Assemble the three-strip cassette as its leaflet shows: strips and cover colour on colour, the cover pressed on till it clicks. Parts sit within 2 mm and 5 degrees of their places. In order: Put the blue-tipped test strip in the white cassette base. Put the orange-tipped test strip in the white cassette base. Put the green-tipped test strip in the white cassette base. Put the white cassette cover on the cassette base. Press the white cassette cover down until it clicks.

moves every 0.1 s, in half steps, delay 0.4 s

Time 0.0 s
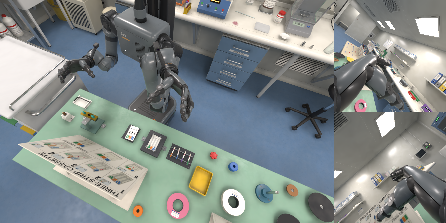C560 R406636370543489410415461464096t517487622i529606624m506607625r482607621e403713486 L503599309455508411413518546096t517513622i529394624m506393625r482393621e496690369

hold
R500496500 L500496500
R500488500e500490500 L500490500e500490500
R500478500e501478503 L500480500e501480503
R502470501e503466503 L499468502e501470503
R501462503e499462502 L499460502e500460500
R499452502e495458496 L500452500e498452495
R500446500e491456490 L500448500e497448490
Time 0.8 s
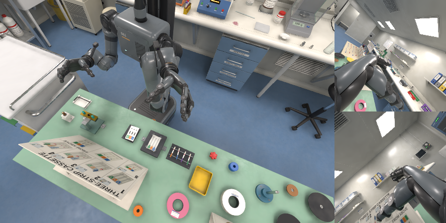C560 R406634370543489410415461464096t517487622i529606624m506607625r482607621e403711486 L503596309455508411413518546096t517513622i529394624m506393625r482393621e496687368

R500452500e496458494 L500452500e498452495
R500458500e500460500 L500458500e500458500
R500460500e500458500 L502458501e500460500
R500460500e502458501 L502460501e501460503
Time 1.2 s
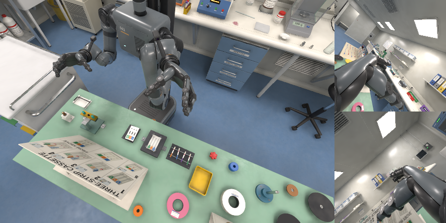C560 R406624370543489410415461464096t517487622i529606624m506607625r482607621e402702485 L503586309455508411413518546096t517513622i529394624m506393625r482393621e495677367

R500460500e502460501 L500460500e501460503
R500458500e500458500 L500458500e500458500
R500456500e498458499 L499456502e499456497
R500458500e502460501 L499458502e500460500
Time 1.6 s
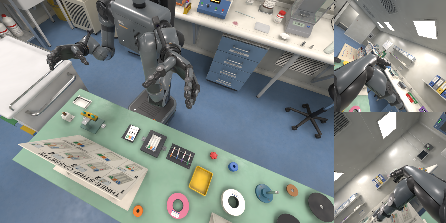C560 R406615370543489410415461464096t517487622i529606624m506607625r482607621e402693485 L503577309455508411413518546096t517513622i529394624m506393625r482393621e495668367

R500458500e502458501 L500458500e500460500
R500458500e500458500 L500458500e500458500
R500460500e501460503 L500462500e499462502
R499462502e503460503 L500462500e501462503
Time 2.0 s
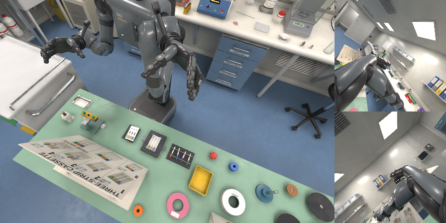C560 R406605370543489410415461464096t517487622i529606624m506607625r482607621e401684485 L503568309455508411413518546096t517513622i529394624m506393625r482393621e495659367

R499458502e502458501 L500458500e500458500
R500458500e500458500 L500456500e500458500
R500458500e498458499 L500456500e500456500
R500458500e500458500 L500458500e500458500
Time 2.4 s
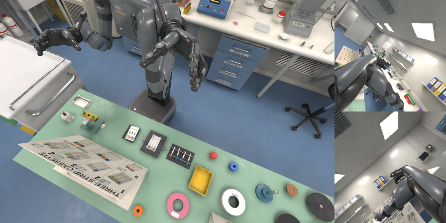C560 R406597370543489410415461464096t517487622i529606624m506607625r482607621e402675485 L503559309455508411413518546096t517513622i529394624m506393625r482393621e495650367

R500460500e502460501 L499460502e499460502
R502464501e505460504 L499464502e502464505
R502472501e511462511 L500472500e505472510
R500484500e508476507 L502484501e503484510
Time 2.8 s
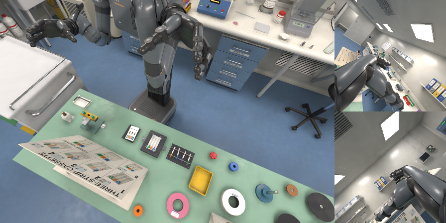C560 R406588370543489410415461464096t517487622i529606624m506607625r482607621e402666485 L503550309455508411413518546096t517513622i529394624m506393625r482393621e495641367

hold
hold
R498498499
hold
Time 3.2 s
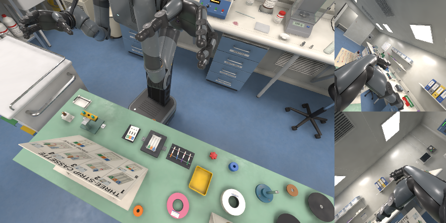C560 R406582370543489410415461464096t517487622i529606624m506607625r482607621e403658486 L503544309455508411413518546096t517513622i529394624m506393625r482393621e496635369

hold
hold
L500498500m500508500r500502501
Lm500530495r502525501
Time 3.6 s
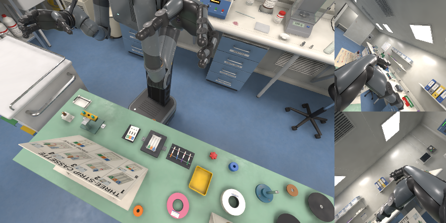C560 R406582370543489410415461464096t517487622i529606624m506607625r482607621e403658486 L503544309455508411413518546096t517513622i529394624m506393625r482393621e496635369

Lm500553475r505554485
Li500501500m500552454r505560459
Lm500531457r502539447
Lm500510475
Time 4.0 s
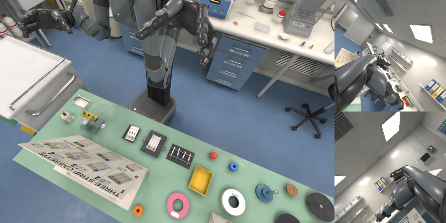C560 R406581370543489410415461464096t517487622i529606624m506607625r482607621e403658486 L503544309455508411413518546096t517513622i529394624m506404624r483399622e496635369

hold
Lr500500495
L502502501t500497501i499508501m500500499
L507510503t500492502i499514502
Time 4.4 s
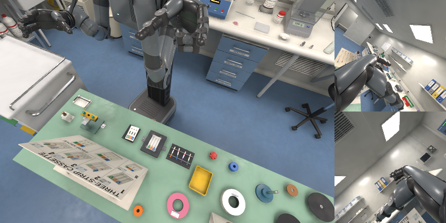C560 R406581370543489410415461464096t517487622i529606624m506607625r482607621e403658486 L503544309455508411413518546071t517513622i529395624m506456577r487459572e496635369

L514522503t500488502i499516498
L518542505506498500500t500489501i499513493
L519560505511496498500t500490497i499511486
L521578506517494496500t500490492i499511487e519542546
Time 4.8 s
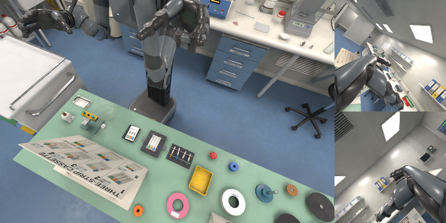C560 R406581370543489410415461464096t517487622i529606624m506607625r482607621e403658486 L503545309455508411413518546065t517510623i528403625m506456575r487459567e496636369

L523592507524492494500t500489487i499510492e538546551
L523596507526490495500t500489486i499511497e555544553
L521596506526490495500t500489491i499510499e545540556
L521600506528490494500t500489495i499512499e551534558
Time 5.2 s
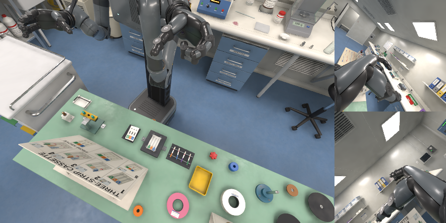C560 R406581370543489410415461464096t517487622i529606624m506607625r482607621e403658486 L507557310458515411412516545040t517495621i527421612m506456575r487459567e499644377

L519598505528492494500t500490499e553528557
L518596505528492494500t500490500e547524556
L518600505528490494500t500492500i500504500e553518557
L518600505528490494500t500493500e545514556
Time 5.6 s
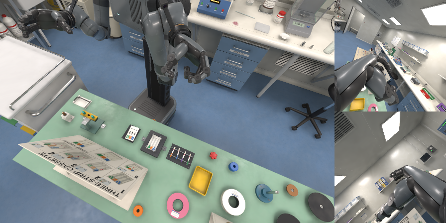C560 R406581370543489410415461464096t517487622i529606624m506607625r482607621e403658486 L512579312465534413409511541020t517481608i526434609m506456575r487459567e509653390

L518600505528492494500t500501500i500501500e533512553
L516598504527492495500t501498498i500507497m500500498r500500498e537508548
L516598504527490495500t500501499i500500501m500501500r500501500e538502542
L516600502528490494500t500497500i500499501m500500501e524502537
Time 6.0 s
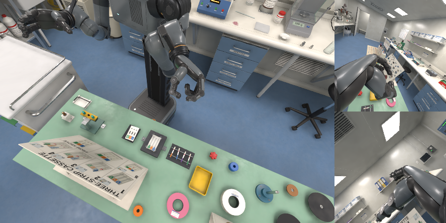C560 R406581370543489410415461464096t517487622i529606624m506607625r482607621e403658486 L516601313473553419407508536005t517470608i525441609m506456575r487459567e520657403

L516600502528492494500t500498500i500499500m500500501r500500501e511504534
L515598501527492495500t501491497i499508495m500500498r500499498e515500527
L513598501526490493500t500498500i500499500m500500499r500499500e523496519
L515600499526490493500m500500501e523496513
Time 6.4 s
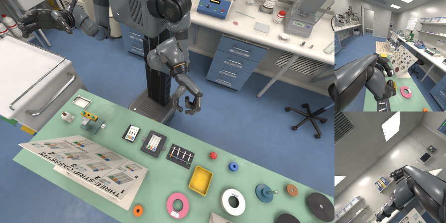C560 R406581370543489410415461464096t517487622i529606624m506607625r482607621e403658486 L520623314481569430405505531004t518469607i525442609m506457575r487460566e527658413

L515600499527490495500m500500501e512498507
L513600499527492495500
L511600498528492494500
L510600497528490494500
